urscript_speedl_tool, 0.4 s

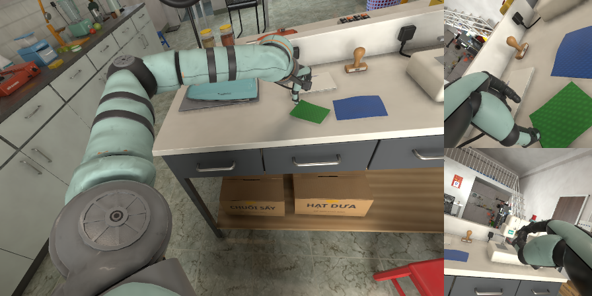R 303 218 83, -7 70 71, 57 -55 61, 0, tips 28 65 79, 24 92 102, 4 34 54. L 144 373 521, 8 99 10, -65 13 -75, 30, tips 13 -10 104, 12 -68 105, 5 -37 63. Camera 428, -17 71 69, 97 23 0

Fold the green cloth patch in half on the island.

speedl(in_tool([0.000, 0.000, 0.000, 0.00, 0.00, 0.00]), a=5) # right
rq_move(255) # right
set_thumb([0.000, 0.000, 0.000]) # right
set_index([0.000, 0.000, 0.000]) # right
set_middle([0.000, 0.000, 0.000]) # right
speedl(in_tool([-0.004, 0.024, 0.030, -0.28, 0.01, 0.00]), a=5) # left
rq_move(192) # left
set_thumb([0.000, -0.013, 0.000]) # left
set_index([0.000, 0.015, 0.000]) # left
set_middle([0.000, 0.000, 0.000]) # left
